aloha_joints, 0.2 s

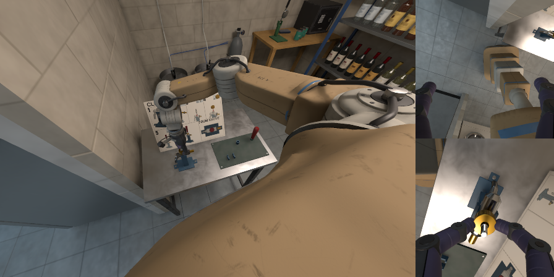R joints 77 16 -98 74 -75 -9 149, 413 -174 159, 0 0 -100, 100 -1 0, 22, tips 0 -20 145, 0 19 146. L joints 159 3 -146 78 -74 75 -132, 373 223 614, 0 0 -100, 0 -100 0, 126, tips 0 75 146, 0 -74 147. Torso joints 726. Base. Head -40 54. Camera 71 -47 735, 44 -38 -81, -65 -76 0
[2.781, 0.055, -2.540, 1.367, -1.292, 1.316, -2.297, 1.00, 0.000, 0.075, 0.146, 0.000, -0.074, 0.147, 1.346, 0.271, -1.719, 1.286, -1.308, -0.150, 2.597, 0.18, 0.000, -0.020, 0.145, 0.000, 0.019, 0.146, 0.726, 0.000, 0.000, 0.000, -0.702, 0.948]

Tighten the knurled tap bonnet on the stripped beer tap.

[2.781, 0.055, -2.540, 1.367, -1.293, 1.316, -2.297, 1.00, 0.000, 0.075, 0.146, 0.000, -0.074, 0.147, 1.344, 0.270, -1.717, 1.282, -1.309, -0.151, 2.604, 0.06, 0.000, 0.004, 0.134, 0.000, -0.015, 0.128, 0.726, 0.000, 0.000, 0.000, -0.701, 0.948]
